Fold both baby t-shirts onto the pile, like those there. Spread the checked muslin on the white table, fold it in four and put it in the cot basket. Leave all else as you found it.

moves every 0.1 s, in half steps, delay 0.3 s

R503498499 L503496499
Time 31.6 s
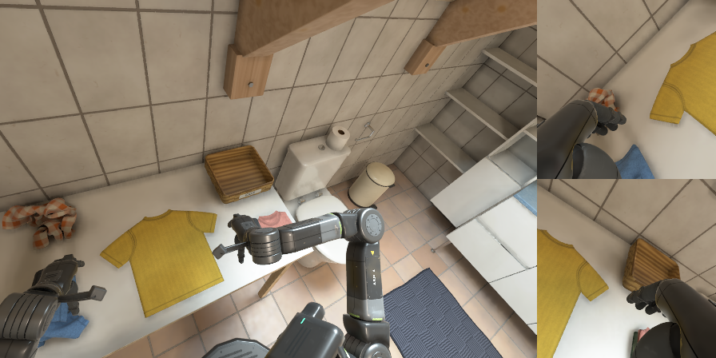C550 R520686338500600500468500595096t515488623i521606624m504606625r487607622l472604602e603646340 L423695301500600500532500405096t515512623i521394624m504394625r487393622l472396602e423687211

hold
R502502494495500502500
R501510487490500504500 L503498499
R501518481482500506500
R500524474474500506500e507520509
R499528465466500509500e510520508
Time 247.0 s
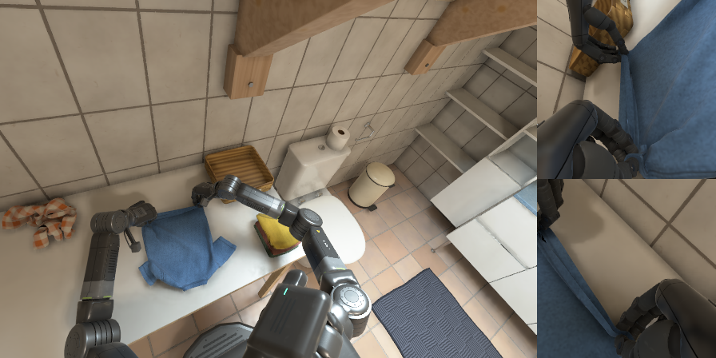C550 R484740399492599489422500562000t516543622i521556625m504555624r488552622l473554610e582696364 L440739373485596523431507428000t515459623i520444625m504446625r488450622l473448610e439710272

R499498497502500501500
hold
hold
hold
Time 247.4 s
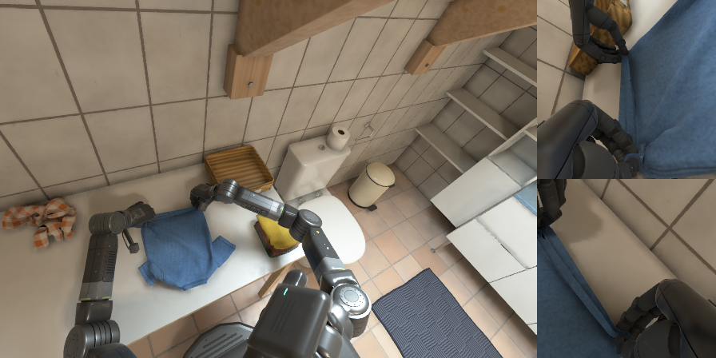C550 R483741398491599494422497562000t516543622i521556625m504555624r488552622l473554610e582698364 L439740373485596523431507428000t515459623i520444625m504446625r488450622l473448610e439711272

R501498498501500503500
R499498497505502504500m500499500e506498500
R499498497507502505500t500502499i500496499m500501500r500502500l500501500
R499498497507500505500t499495501i500501500m500503501r500506500l500505500
R499500497507500505500t499490502i500505500m500506501r500509500
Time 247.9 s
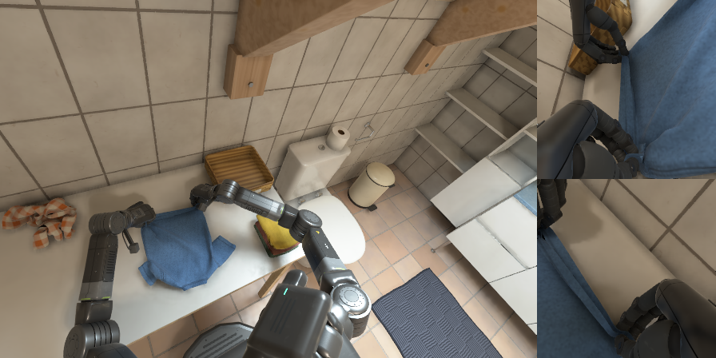C550 R483741398490599495422495562000t516543622i521556625m504555624r488552622l473554610e583698364 L439740373485596523431507428000t515459623i520444625m504446625r488450622l473448610e439711272

R500498500506500507500t499490502i500504500m500504501r500507500l500507500
R499496502506502507500t500490502i500507501m500506501r500507500l500508500
R499496502507502505500t500496501i500503501m500503500r500503500l500506500
R497498501507500505500t500495500i500505500m500505500r500505500l500506500
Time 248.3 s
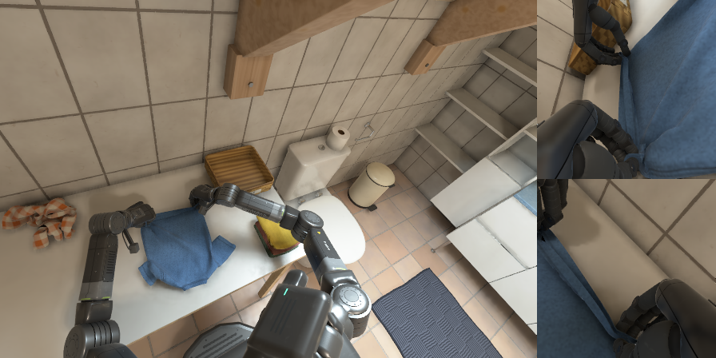C550 R482741398486599499422490562007t515537623i521559625m504559625r488559622l473559610e584698364 L439740373485596523431507428000t515459623i520444625m504446625r488450622l473448610e439711272

R499498502507500505500t500499500i500501500m500501500r500501500l500502500
R499498502507500505500t500495500i500505500m500505500r500505500l500505500
R499498502505500504500t500498500i500502500m500502500r500502500l500502500
R498498504505500504500t500496500i500504500m500504500r500504500l500504500
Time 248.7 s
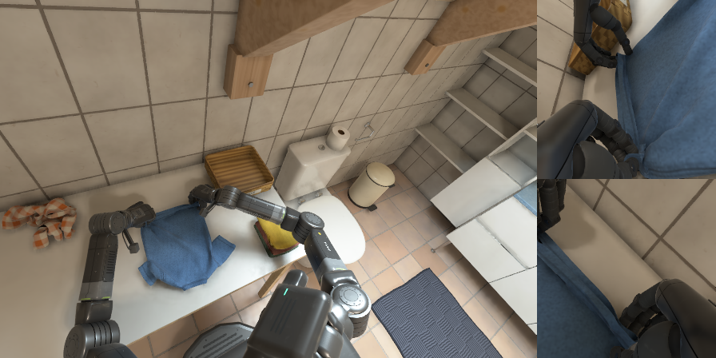C550 R481741399482598504423484562020t515530624i521564625m504564625r488565622l473567610e585700363 L439740373485596523431507428000t515459623i520444625m504446625r488450622l473448610e439711272

R500498506505502504500t500497500
R499498508r500502500
R497498512504500502500
R497498516504500502500
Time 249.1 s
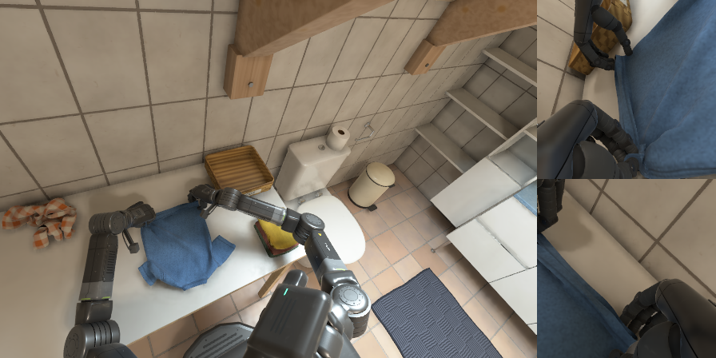C550 R481741400479598508424479561027t515526624i521568625m504568625r487568622l472570610e586701363 L439740373485596523431507428000t515459623i520444625m504446625r488450622l473448610e439711272

R499498519504500502500
R499496519504500502500
R499498519504500502500
R497498516504500502500
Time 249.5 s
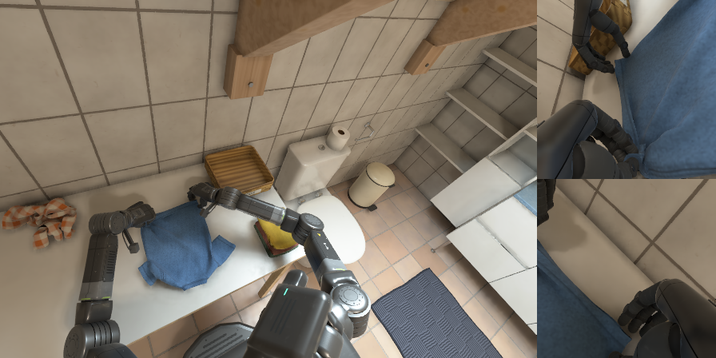C550 R480741404478597510425477562030t515524625i521569626m504569625r487570622l472572610e586701362 L439740373485596523431507428000t515459623i520444625m504446625r488450622l473448610e439711272

R498498514504500502500
R500496511504500502500
R501498509504500502500
R501496503502496501500
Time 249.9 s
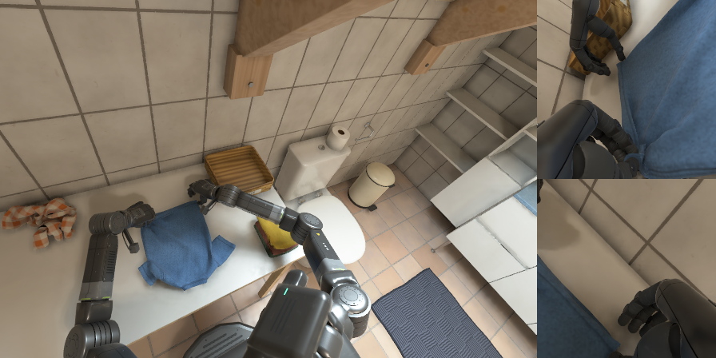C550 R479741408477597512425475561030t515524625i521569626m504569625r487570622l472572610e584701362 L439740373485596523431507428000t515459623i520444625m504446625r488450622l473448610e439711272

R501494498501492498500
R505486493500488496500
R506482490499486493500
R509476484499484493500
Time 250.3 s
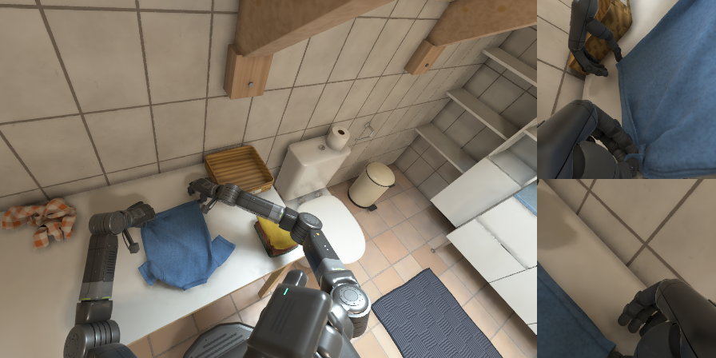C550 R479741409477596513424473559030t515524625i521569626m504569625r487570622l472572610e584701363 L439740373485596523431507428000t515459623i520444625m504446625r488450622l473448610e439711272

R510472480499484493500
R512468477498484495500
R513462473498484495500
R515458469499484493500e515472511
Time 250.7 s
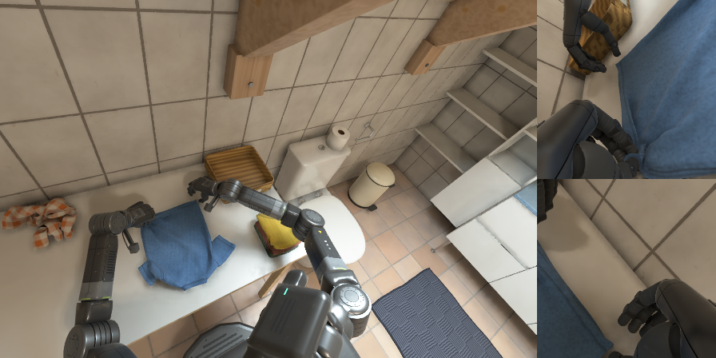C550 R481737406480598510416478550030t515524625i521569626m504569625r487570622l472572610e586696365 L439740373485596523431507428000t515459623i520444625m504446625r488450622l473448610e439711272

R517458466497486492500e512470512
R517456464497486492500
R515458463498486495500
R510470476499490497500 L500496500
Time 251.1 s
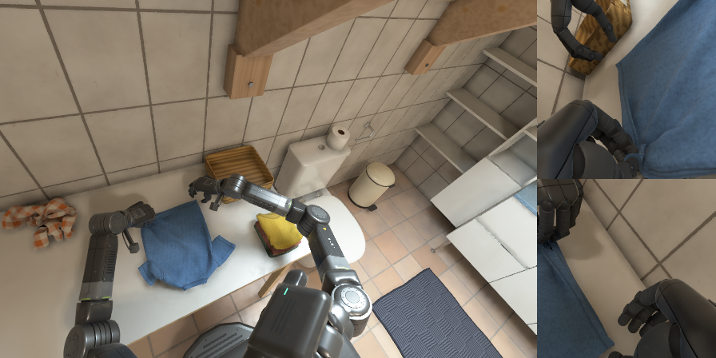C550 R483730401483598508411482541030t515524625i521569626m504569625r487570622l472572610e588693366 L439740373485596523431507428000t515459623i520444625m504446625r488450622l473448610e439711272

hold
hold
hold
R497498486501496498500
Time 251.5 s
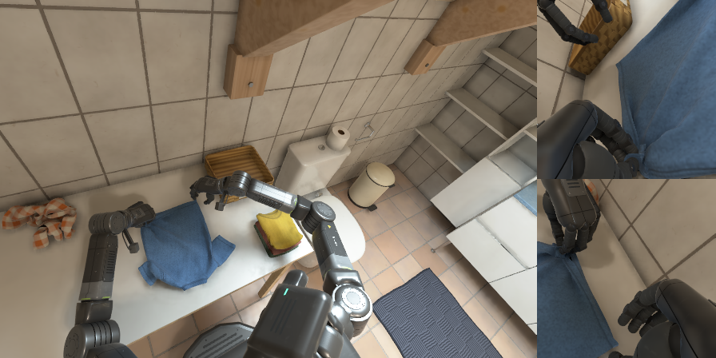C550 R486724395486599505407485534030t515524625i521569626m504569625r487570622l472572610e591688368 L438740373485596523431507428000t515459623i520444625m504446625r488450622l473448610e439710272

R493498471501490498500m500501500
R490500461501486498500
R489502459498486499500
R486500455499484497500
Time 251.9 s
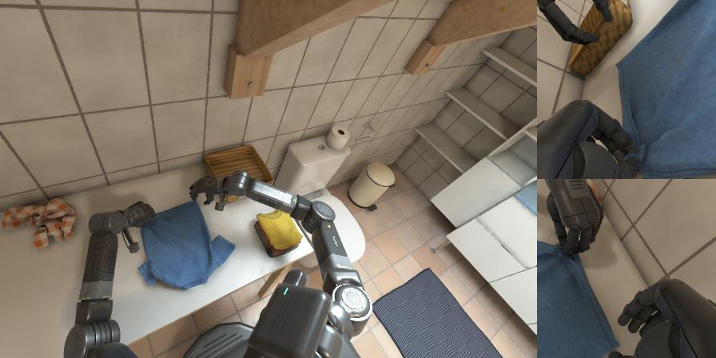C550 R486724394487599505406486532030t515524625i521569626m504569625r487570622l472572610e591688368 L438740373485596523431507428000t515459623i520444625m504446625r488450622l473448610e439710272

R485500453501482498500t500499500i500501500r500501500l500501500
R485500448501480498500
R485502444501478498500r500501500
R483500443501478498500
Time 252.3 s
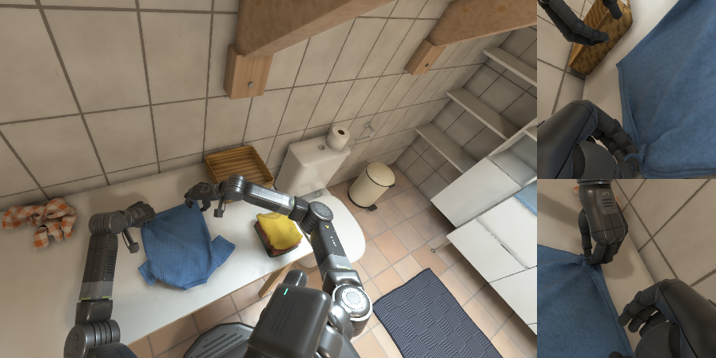C550 R483724385488599503403487522030t515524625i521569626m504570625r487570622l472572610e589689367 L438740373485596523431507428000t515459623i520444625m504446625r488450622l473448610e439710272

R482500440499478497500m500501500l500501500
R482500438499478497500
R481502438501476498500t500499500i500501500r500501500
R481502438501476498500e475498498
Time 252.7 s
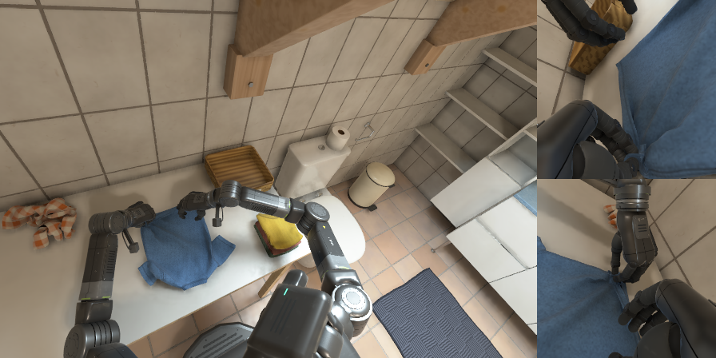C550 R479725374489599502401489507032t515524625i521570626m504570625r487571622l472572610e586690367 L438740373485596523431507428000t515459623i520444625m504446625r488450622l473448610e439710272

R481500436499476497500
R481500436499476497500
R482502438501476498500m500501500l500501500
R482502438501478498500
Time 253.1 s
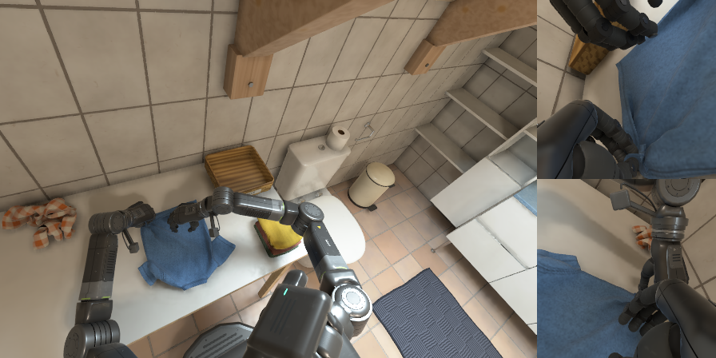C550 R475726361490600500401491490033t515523624i521571626m504571626r487572622l472573610e581690366 L438740373485596523431507428000t515459623i520444625m504446625r488450622l473448610e439711272

R482500440501478498500t501499500i500501500r500501500
R484500441499478497500
R485500444499478497500
R486500446500480500500
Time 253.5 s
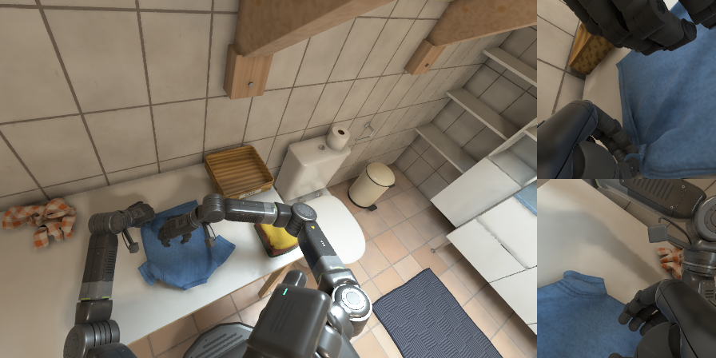C550 R471726348492600499404492473034t515523624i521571626m504572626r487572622l472574610e575690365 L438740373485596523431507428000t515459623i520444625m504446625r488450622l473448610e439711272

R486500451500482500500
R487500453501482498500
R489500459501484498500
R491500464500486500500
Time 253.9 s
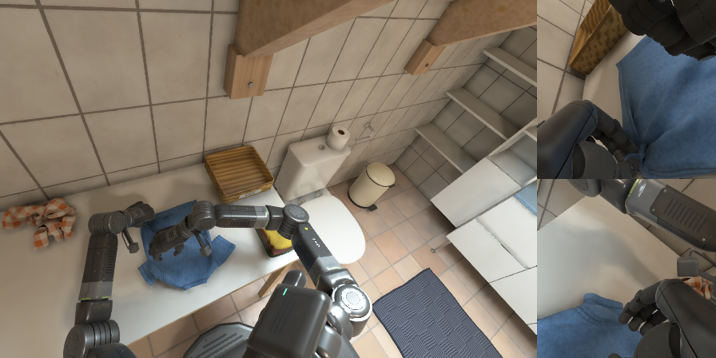C550 R467727337494600498409493459035t515522625i521572626m504572626r487573622l472574610e568691363 L438740373485596523431507428000t515459623i520444625m504446625r488450622l473448610e439711272

R493500469498488499500
R497498481
hold
R503498499
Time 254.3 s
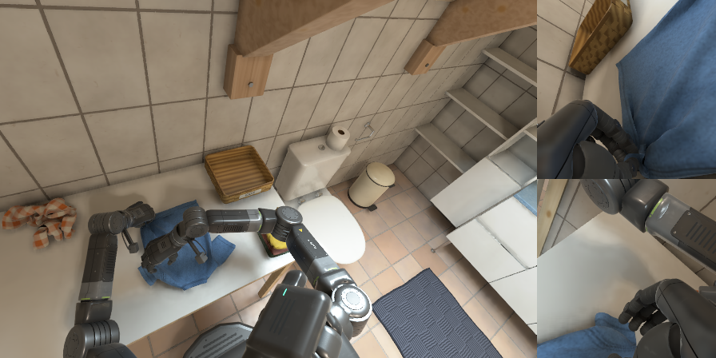C550 R465727328495600497415495448035t515522625i521572626m504572626r487573622l472574610e561692360 L438740373485596523431507428000t515459623i520444625m504446625r488450622l473448610e439711272

hold
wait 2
R497502497505500493500
R490504494509500489500
R487506490511500485500
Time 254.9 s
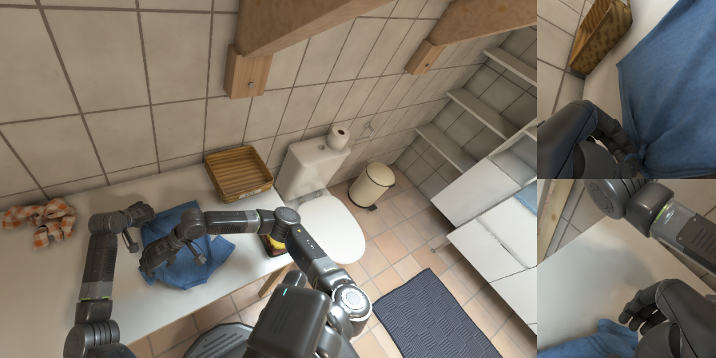C550 R464727327496600497415495448035t515522625i521572626m504572626r487573622l472574610e561692360 L438740373485596523431507428000t515459623i520444625m504446625r488450622l473448610e439711272

R489506491509500484500e462474486
R491508490509500484500
R492508492511500485500
R492510492511500485500
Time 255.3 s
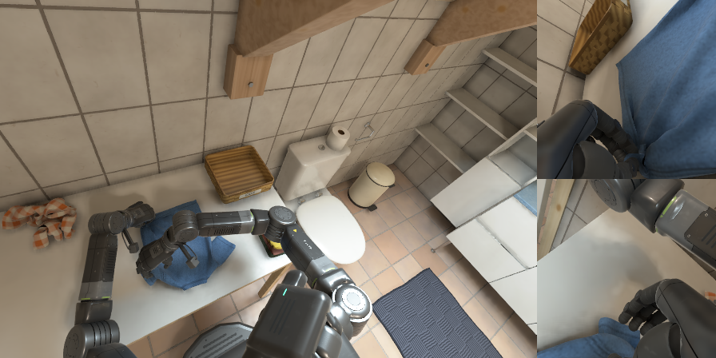C550 R462729326504600503415505448035t515522625i521572626m504572626r487573622l472574610e556689358 L438740373485596523431507428000t515459623i520444625m504446625r488450622l473448610e439711272

R494508493511500485500e464472483
R494510493511500485500e466468483
R495510496511500485500e467470482
R497510497509500484500e468482478
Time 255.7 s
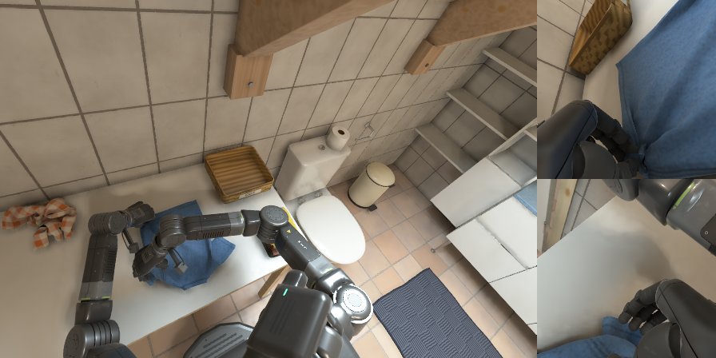C550 R461731325515598509416518448035t515522625i521572626m504572626r487573622l472574610e548685355 L438740373485596523431507428000t515459623i520444625m504446625r488450622l473448610e439710272

R497508497508500486500e471488477 L503496499
R502514496506500492500e480496485
R501514498e492504492
R504516502
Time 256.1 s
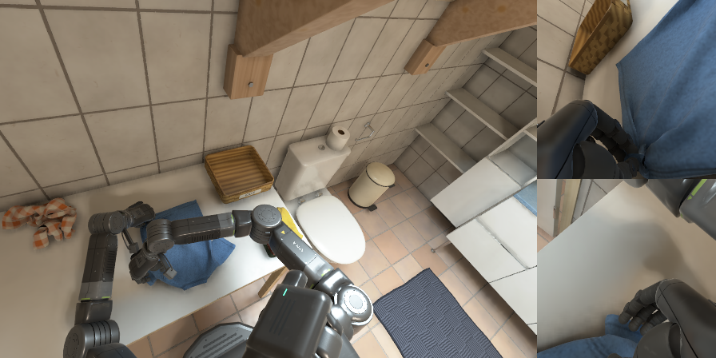C550 R460734324528595517420533450035t515522625i521572626m504572626r487573622l472574610e539678350 L438740373485596523431507428000t515459623i520444625m504446625r488450622l473448610e439710272

R503516499
R503518497
R501516498
R503512499
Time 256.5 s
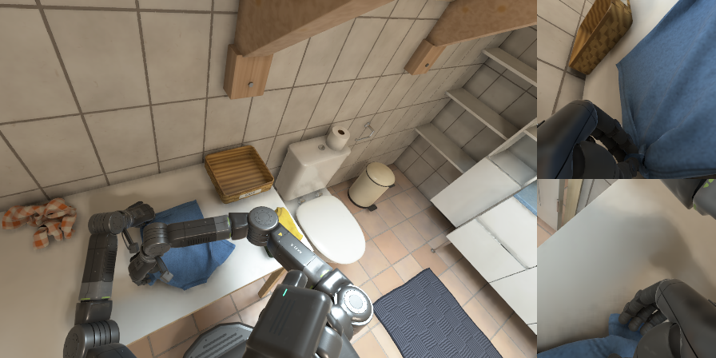C550 R460738324529594518420534451035t515522625i521572626m504572626r487573622l472574610e539680349 L438740373485596523431507428000t515459623i520444625m504446625r488450622l473448610e439710272

R503506499
R503502499
R501500498
hold
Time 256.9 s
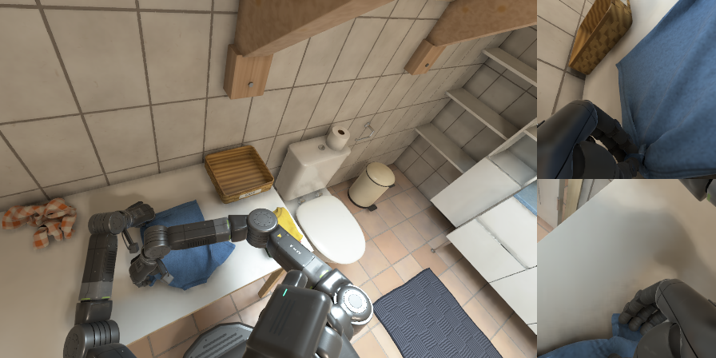C550 R460740324529594518420534451035t515522625i521572626m504572626r487573622l472574610e539681348 L438740373485596523431507428000t515459623i520444625m504446625r488450622l473448610e439710272

R499498497
R497498497
R497498497i500501500
R497498497
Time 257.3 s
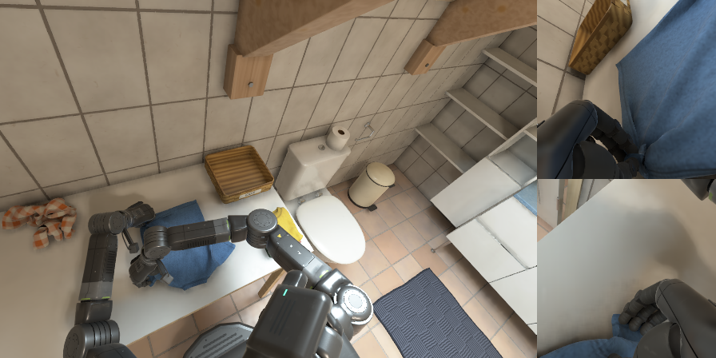C550 R459741324529594518420534451035t515522625i521571625m504572625r487573622l472574610e538682348 L438740373485596523431507428000t515459623i520444625m504446625r488450622l473448610e439710272

R495498496
R493498495
R493498495i500502500
R494498493
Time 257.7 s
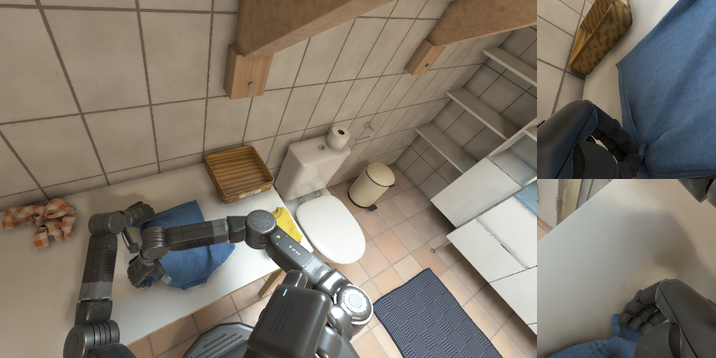C550 R458741323529594518420534451035t515522624i521571625m504572625r487573622l472574610e538682347 L438740373485596523431507428000t515459623i520444625m504446625r488450622l473448610e439710272

R492498492
R492498494
R492498494
R490498492
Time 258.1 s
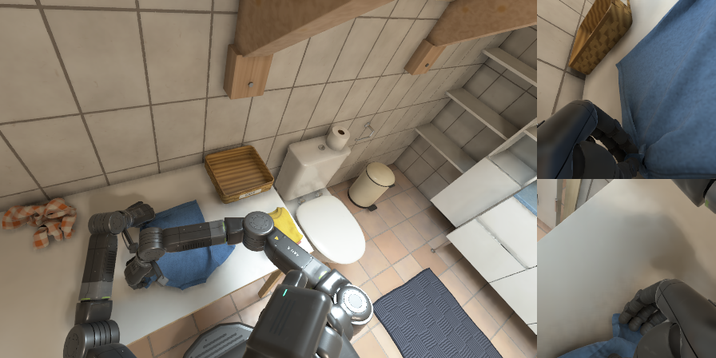C550 R456741322529594518420534451035t515522624i521572625m504572625r487573622l472574610e536682346 L438740373485596523431507428000t515459623i520444625m504446625r488450622l473448610e439710272

R488498493
R488498493
R489498491
R487498490
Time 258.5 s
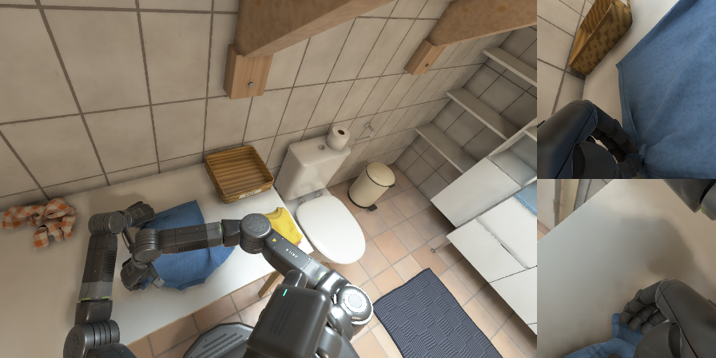C550 R454741321529594518420534451035t515522624i521572625m504572625r487573622l472574610e534682343 L438740373485596523431507428000t515459623i520444625m504446625r488450622l473448610e439710272

R486498492
R492498494
hold
hold
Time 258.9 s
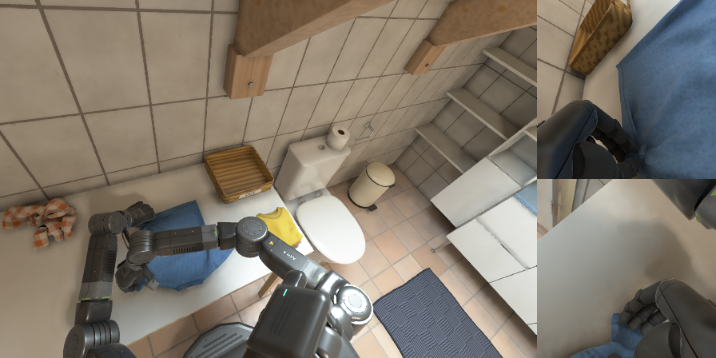C550 R451741319529594518420534451035t515522624i521572625m504572625r487573622l472574610e531682340 L438740373485596523431507428000t515459623i520444625m504446625r488450622l473448610e439710272

hold
hold
hold
R504498500i500500501
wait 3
